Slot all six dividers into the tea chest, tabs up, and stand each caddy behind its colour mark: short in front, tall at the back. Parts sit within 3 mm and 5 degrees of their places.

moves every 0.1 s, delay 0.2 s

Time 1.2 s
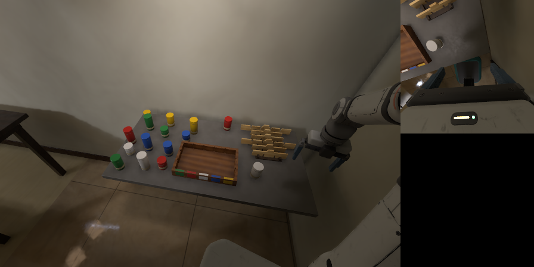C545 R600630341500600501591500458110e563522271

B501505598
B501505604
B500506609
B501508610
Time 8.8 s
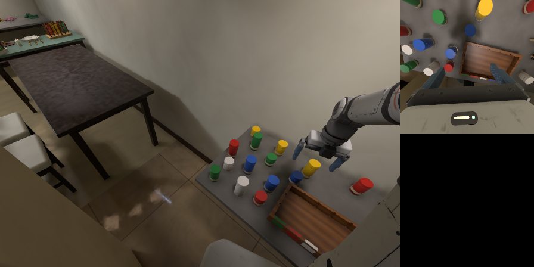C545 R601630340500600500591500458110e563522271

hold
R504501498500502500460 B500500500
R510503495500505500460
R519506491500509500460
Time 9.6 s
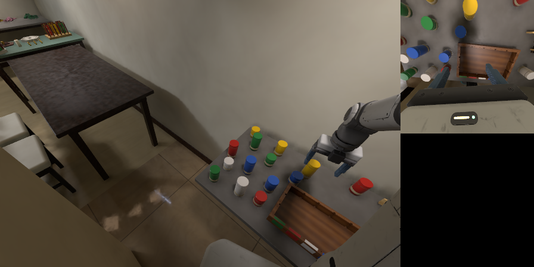C545 R610633336500600501583500445083e566522272

R540512478500520499460
R540512478500520499461
R540512479500520500500
R541512479500520500500
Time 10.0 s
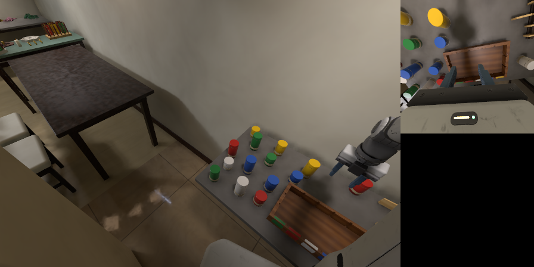C545 R626638327500600501564501423047e574524272

R540512479500519499500
R540511479500519499500
R540512478499520500500
R540512478499520500500
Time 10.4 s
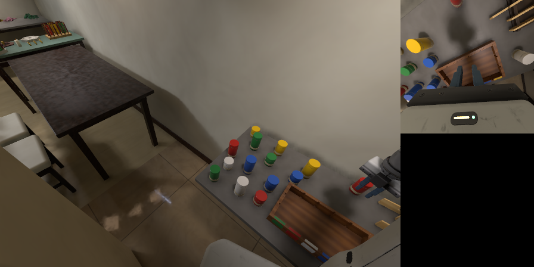C545 R643643318500600501540501408022e584528272

R540512479500520499500
R540512479500520499500
R540513479500520500500
R540514479500520500500
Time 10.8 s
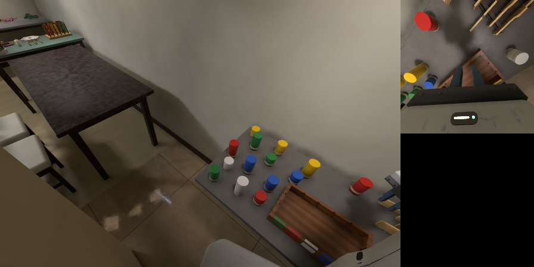C545 R661648309500600501511501401022e595533272

R540514479500520499500
R540514478500519499500
R540515479500519499500
R540516479500520500500
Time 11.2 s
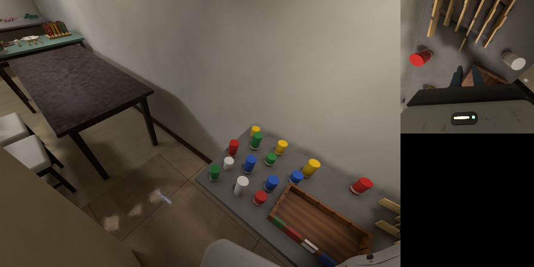C545 R678654300500600501482501402022e607540270

R540517479500520500500
R540520479500520499500
R539522479500519499500
R535525482500517499500
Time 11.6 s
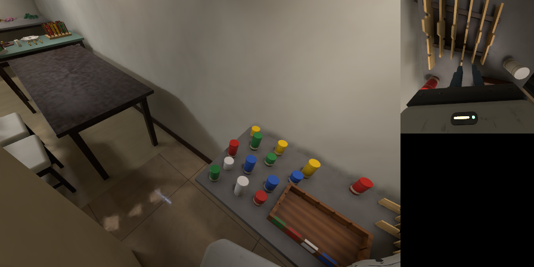C545 R694661292500600501455501411022e619550267

R528526485500514500500
R516522491500508500500
R506516497500503499500
R501509500
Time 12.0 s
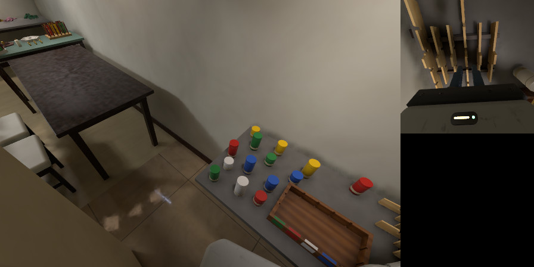C545 R708672284500600501436501424022e630563264

R500505500
hold
hold
hold
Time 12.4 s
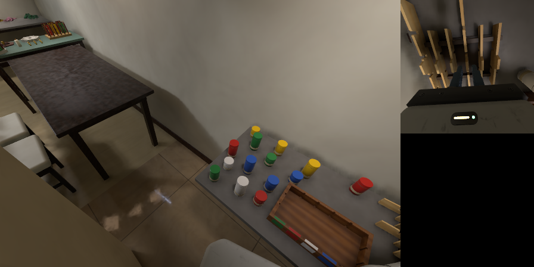C545 R709675284501600501435501424022e632567264

R500506500
R501514500
R501525500499500500500
R500532500
R500530501
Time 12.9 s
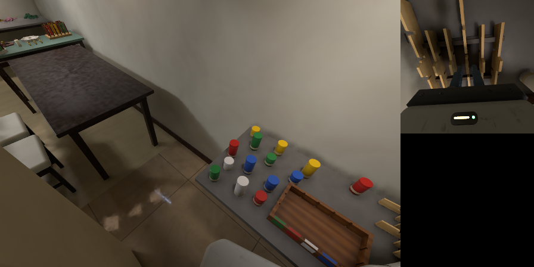C545 R709679284501600501435501424022e633568265

R500521500500500500491
R500511500
R500505500
hold
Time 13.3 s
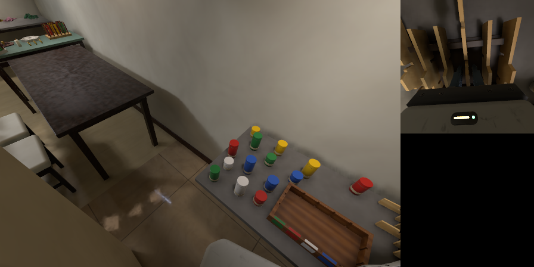C545 R709690284501600500435501424019e636575266

hold
R500499500500500500487
hold
hold
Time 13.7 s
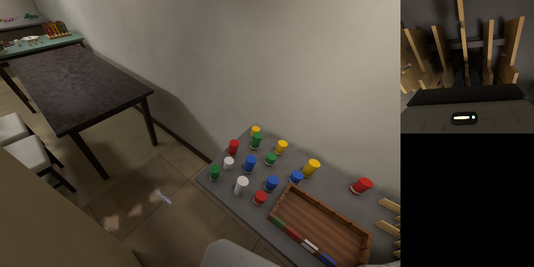C545 R709691284501600500435501424008e637576266

hold
R500499500
R500495500
R500488500
R500479500
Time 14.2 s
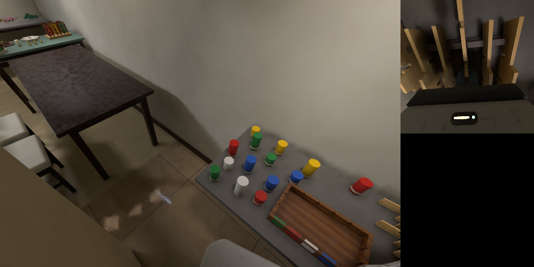C545 R709691284501600500435501424005e637576266

R500473500
R500476500
R499483500
R499492500
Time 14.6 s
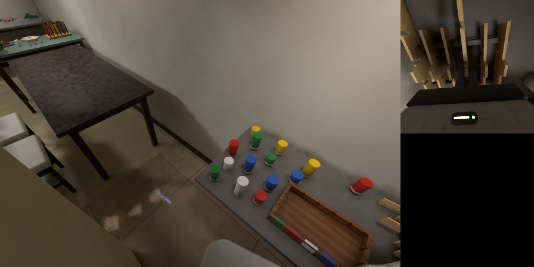C545 R709682284501600500435501424005e635571265

hold
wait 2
R498494500
R494488501
R482482505500500501500
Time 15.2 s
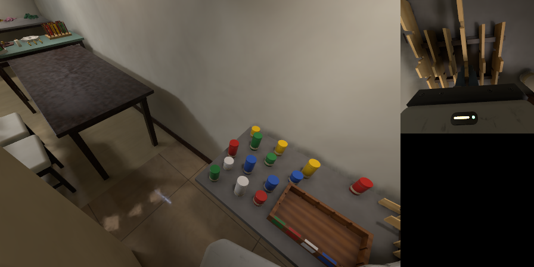C545 R709679284501600500435501424005e633569265

R469480510499500502500
R456482514498500502500
R448486516497501502500
R444491516497501502500
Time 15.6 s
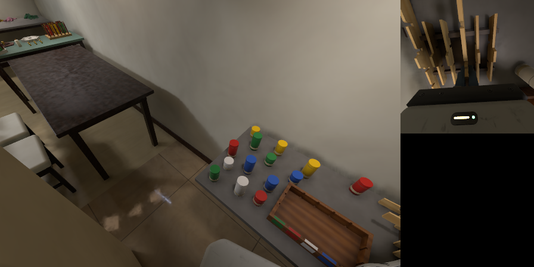C545 R702673287500600500435500424005e628561266

R444493517498501503500
R444496517498501503500
R444497517498501503500
R443498517498500503500
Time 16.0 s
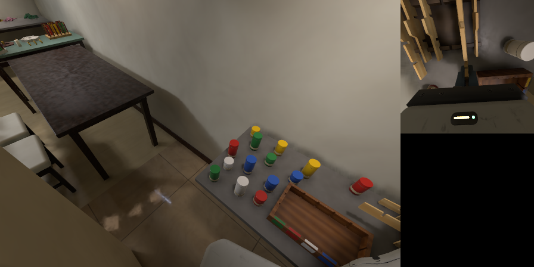C545 R679668293498600496434495425005e616548270

R443499517498500503500
R444501517497501503500
R444503517497501503500
R444505517498501503500
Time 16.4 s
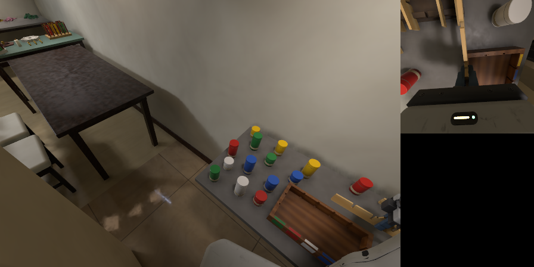C545 R656668300494600493434491426005e604540275

R446509516498501502500
R453515514498501502500
R463519511499500502500
R479519506
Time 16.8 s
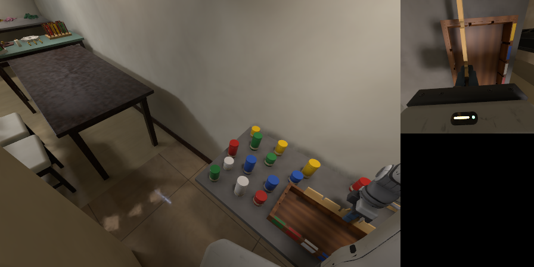C545 R632670307491599489433486427005e595537280

R491516502500500501500
R498510501
R500505501
hold
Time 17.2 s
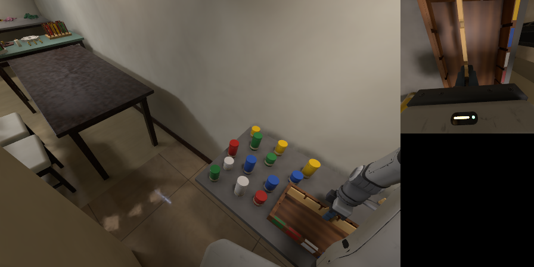C545 R622678310489599488433484427005e594539286

hold
hold
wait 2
R500503499
R500506500
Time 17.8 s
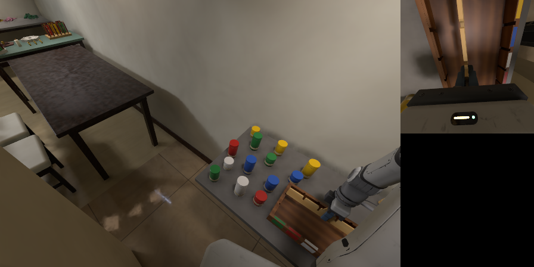C545 R622679311489599488433483428005e595540287

R500506500
R500504501
R501502501
R502502502500500499500
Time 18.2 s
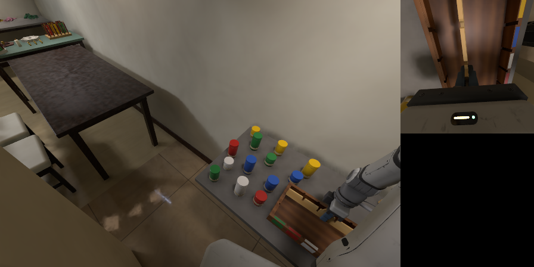C545 R622681311489599488433483428005e596541288

R501502501503500497500
R501503500506500494500
R500504500508500492500
R500505500509500492500
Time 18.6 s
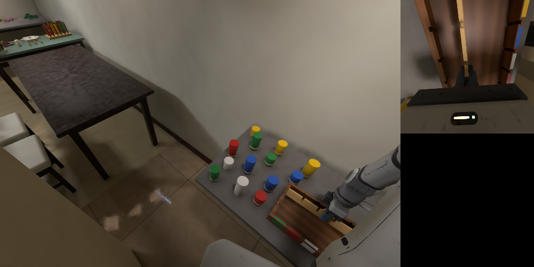C545 R622682311491599489433485427005e596541288

R500503500506500495500
R500500499
hold
hold
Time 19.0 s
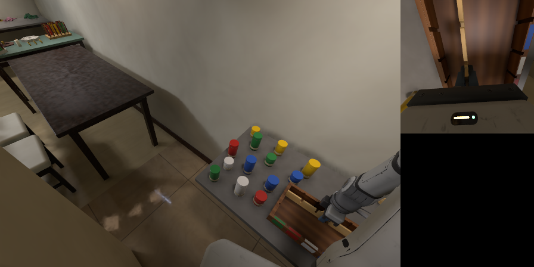C545 R622684311501600500432500427005e595540286

R500504500
R500508500
R500513501
R500515500
